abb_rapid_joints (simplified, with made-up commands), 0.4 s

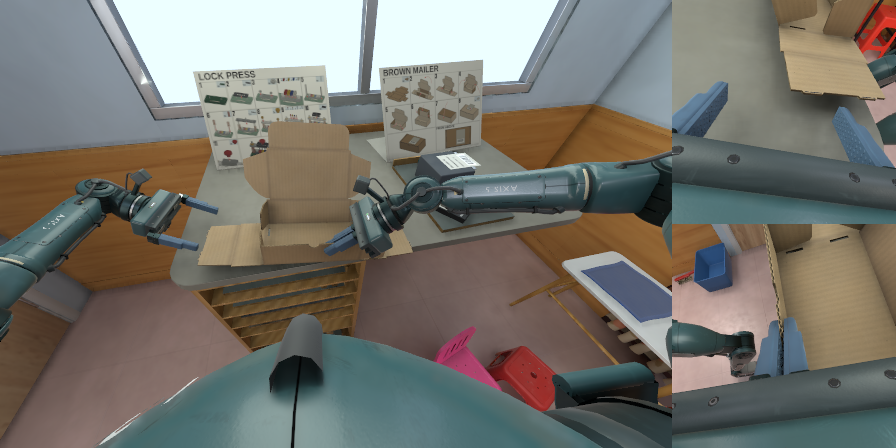R joints 91 50 -110 114 -52 29 -57, 401 -35 61, -1 81 -59, 100 1 0, 3. L joints 56 45 -51 52 -53 94 -98, 522 266 38, -12 -89 -44, -99 13 -1, 110. Torso joints 346. Base. Head -7 46. Camera 109 -10 435, 69 -8 -72, -12 -99 0
T_ROB_R: MoveAbsJ [90.7,49.6,-109.7,113.8,-52.2,28.9,-57.1], v10, fine, tool0;
T_ROB_R: g_MoveTo 2.9;
T_ROB_L: MoveAbsJ [55.9,44.6,-51.3,52.1,-53.3,94.4,-97.6], v10, fine, tool0;
T_ROB_L: g_MoveTo 110.0;
Set_torso [346.1];
Set_base [0.0,0.0,0.0];
Set_head [-7.0,45.9];

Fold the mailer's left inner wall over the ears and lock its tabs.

T_ROB_R: MoveAbsJ [98.2,43.2,-117.2,113.5,-59.1,27.9,-45.3], v80, fine, tool0;
T_ROB_R: g_MoveTo 0.4;
T_ROB_L: MoveAbsJ [55.3,41.1,-51.7,55.4,-50.7,90.6,-86.3], v150, fine, tool0;
Set_base [-0.1,0.1,0.0];
